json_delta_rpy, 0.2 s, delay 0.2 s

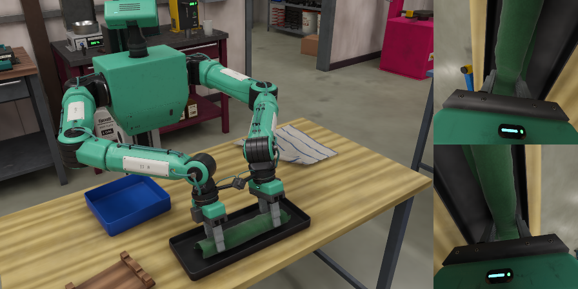R 815 -126 36, 31 -1 -95, 95 -4 31, 43. L 823 54 36, 30 -1 -95, -95 3 -30, 43. Base. Camera 1462 -489 736, -76 44 -48, 53 85 -4

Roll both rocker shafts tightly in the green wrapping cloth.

{"right": {"position": {"x": -6.0, "y": 0.0, "z": -3.3}, "rotation": {"roll": 0.3, "pitch": 3.7, "yaw": 0.2}, "grip": 0.36}, "left": {"position": {"x": -5.2, "y": 0.4, "z": -3.7}, "rotation": {"roll": 0.1, "pitch": 3.6, "yaw": 0.1}, "grip": 0.36}}
